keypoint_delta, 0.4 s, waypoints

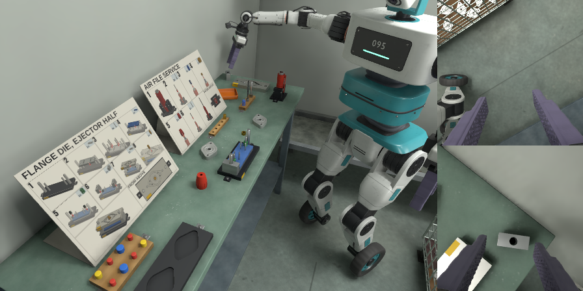R 61 613 1609, -32 95 -4, -9 1 100, 70. L 494 528 503, 0 100 0, -75 0 -66, 67. Base. Camera 706, 0 59 80, 100 1 0

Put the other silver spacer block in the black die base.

R497558505497500503500498504 L500500500 B500500500
